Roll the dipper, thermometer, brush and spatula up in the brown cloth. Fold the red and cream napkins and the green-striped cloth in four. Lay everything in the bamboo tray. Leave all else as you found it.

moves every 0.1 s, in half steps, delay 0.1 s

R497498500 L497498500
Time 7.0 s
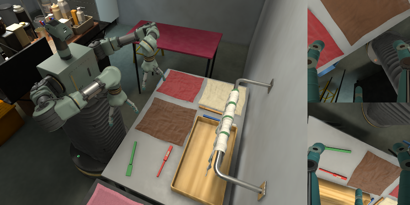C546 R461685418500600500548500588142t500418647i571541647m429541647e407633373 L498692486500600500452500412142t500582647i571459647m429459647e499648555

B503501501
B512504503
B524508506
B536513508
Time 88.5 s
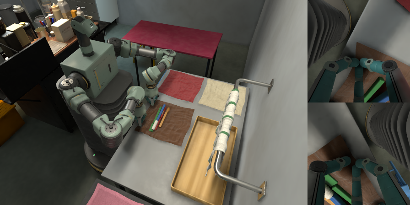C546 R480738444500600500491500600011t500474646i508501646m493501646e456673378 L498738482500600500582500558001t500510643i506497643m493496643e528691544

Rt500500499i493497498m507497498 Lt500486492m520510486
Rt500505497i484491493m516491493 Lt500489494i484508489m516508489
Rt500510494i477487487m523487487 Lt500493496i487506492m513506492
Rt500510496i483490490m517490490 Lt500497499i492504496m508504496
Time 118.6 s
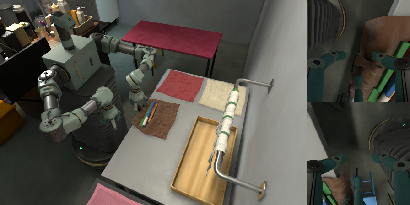C546 R441728433500600500458500591059t500462647i533519647m467519647e397662379 L475737473500600500592500540060t500538647i533481647m467481646e495683540

L499486504t500501500i501499500m499499500
L497476506t500504500i503498500m497498500
L495460509i504497500m496498500
L490450510i503498500
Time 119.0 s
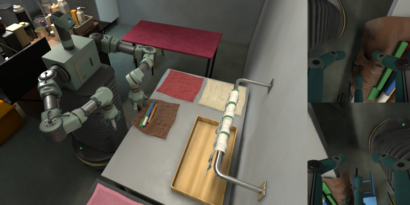C546 R441728433500600500458500591059t500462647i533519647m467519647e397662379 L475735473500600500592500539063t500540647i534481647m466480646e495682540

L489450514499504499500t500503500i504498500m496498500
L488458519498508496500t500503500i503498500m497498500
L487468526498518490500t500504500i504498500m497498500
L487474534497528486500t500504500i503498500m497498500
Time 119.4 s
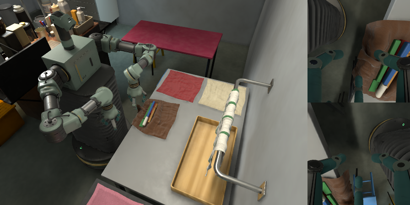C546 R441728433500600500458500591059t500462647i533519647m467519647e397662379 L474728475501600500593499537072t500544647i538478647m462478646e496677541

L488480544495534482500i503498500m497498500
L489482555495538482500t500503500i503498500m497498500
L489486567495538482500
L489488572495536482500t500503500i503499500m497499500
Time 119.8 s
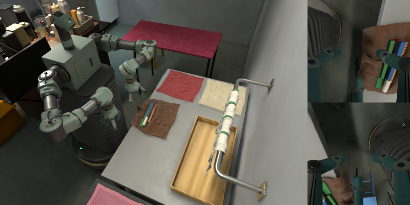C546 R441728433500600500458500591059t500462647i533519647m467519647e397662379 L472725481510599496598491520079t500548647i541476647m459476646e497673545

L492492570497532483500i502499500m498499500
L494494558497524486500
L495496537498516493500
L496498518500508497500
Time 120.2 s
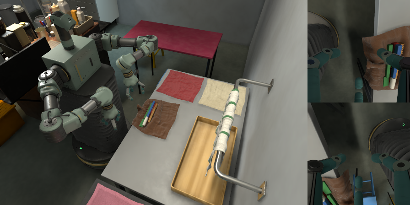C546 R441728433500600500458500591059t500462647i533519647m467519647e397662379 L471724492519598491598482503084t500550647i543475647m457475646e499669554

hold
hold
R507492501499498499500 L499498501
R517488500499496499500
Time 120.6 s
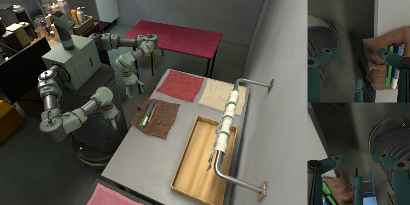C546 R441728433500600500458500591059t500462647i533519647m467519647e397662379 L471724493519598491598481501084t500550647i543475647m457475646e499669556

R534480499497492497500
R547474497497488494500t500499500m499500500
R562466498496486493500
R574462498496484493500
